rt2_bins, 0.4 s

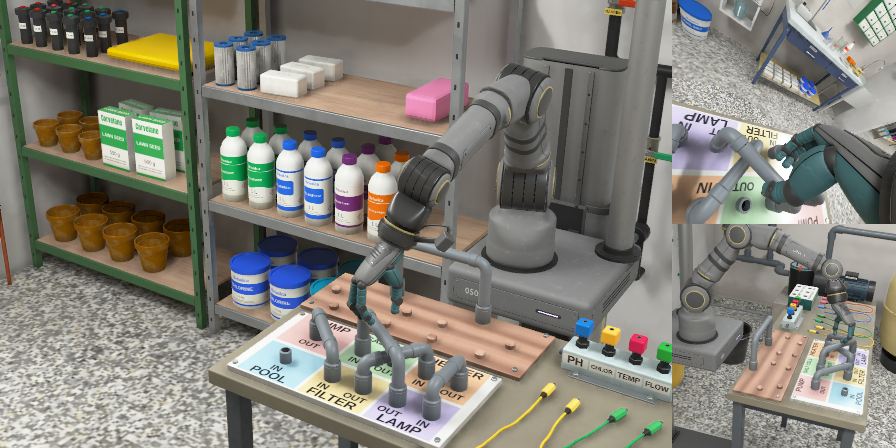R 570 -15 988, -16 10 -98, 78 -59 -19, 29, tips 13 17 105, 18 59 105, 4 58 105. Base. Camera 1722 659 1752, -76 -50 -42, -55 84 0

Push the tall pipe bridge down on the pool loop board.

0 64 121 136 129 126 169 156 128 128 128 128 128 128 127 129 129 128 128 128
